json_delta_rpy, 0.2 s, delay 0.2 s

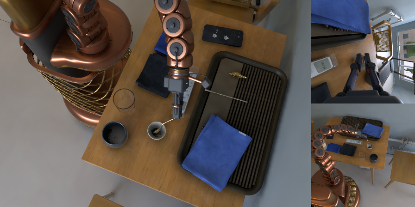R 531 -245 130, 26 -72 -64, -16 -69 71, 8. Camera 563 -518 999, -12 30 -94, 93 36 -1

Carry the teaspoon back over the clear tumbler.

{"arm": {"position": {"x": -0.4, "y": -0.2, "z": 0.2}, "rotation": {"roll": 0.0, "pitch": 0.0, "yaw": -0.3}, "grip": 0.00}}
